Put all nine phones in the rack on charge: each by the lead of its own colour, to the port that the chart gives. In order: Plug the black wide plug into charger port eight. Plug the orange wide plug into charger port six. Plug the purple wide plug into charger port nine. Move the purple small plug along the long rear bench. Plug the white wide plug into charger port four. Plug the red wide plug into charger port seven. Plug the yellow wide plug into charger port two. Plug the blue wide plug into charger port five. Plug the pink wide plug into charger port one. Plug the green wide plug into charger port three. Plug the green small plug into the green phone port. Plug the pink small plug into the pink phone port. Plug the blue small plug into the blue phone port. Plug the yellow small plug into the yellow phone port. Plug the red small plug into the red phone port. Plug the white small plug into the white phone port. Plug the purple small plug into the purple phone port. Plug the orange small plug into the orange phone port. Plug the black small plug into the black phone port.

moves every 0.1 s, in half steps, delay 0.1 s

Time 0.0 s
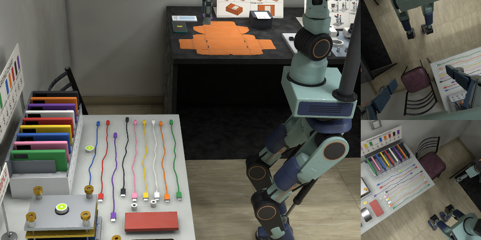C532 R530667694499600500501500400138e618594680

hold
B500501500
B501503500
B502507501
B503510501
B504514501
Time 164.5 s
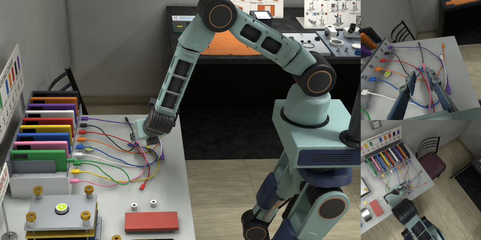C532 R477745605473566571594501535032e531617569

hold
R499500498500500500500
hold
R496504518496500500489
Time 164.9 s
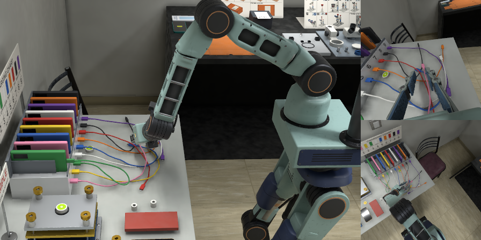C532 R477746605474564572594500534032e529621567

R491512550488496496500
R487520569485494493500
R489526562487496494500
R491530544490496497500
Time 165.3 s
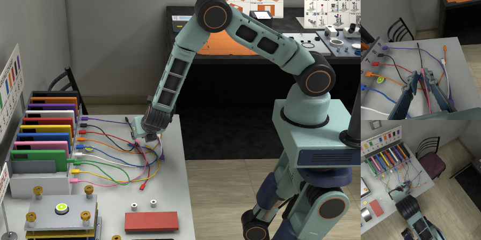C532 R475749616474570567593499536021e529619574

R495534525493498498500
R499532513
R500526506
R499516503
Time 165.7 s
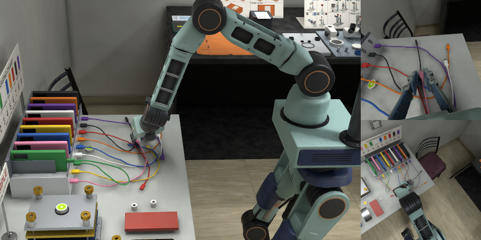C532 R474756621475573563593500537021e526624579

hold
R499502498
R499500498500498500479
R500500500
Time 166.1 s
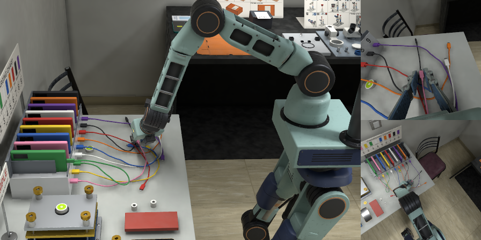C532 R473757621474573563593500538021e526625579

hold
hold
hold
hold
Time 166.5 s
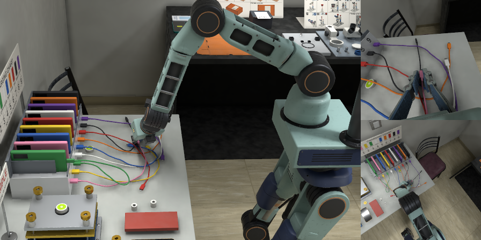C532 R473757621474573563592500538014e526625579

hold
hold
R500500500500500500510
R500500500500500500508
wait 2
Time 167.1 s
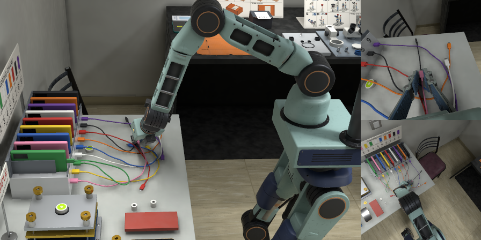C532 R473757621474573563592500538021e526625579

R500498500
R500494500
hold
R500498500
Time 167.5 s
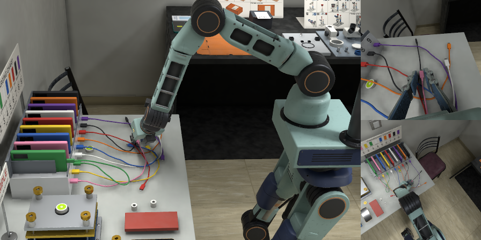C532 R473757621474573563592500538022e526624579

hold
hold
R502502499497506510497
R502504499494510519500
R502502499494508519500
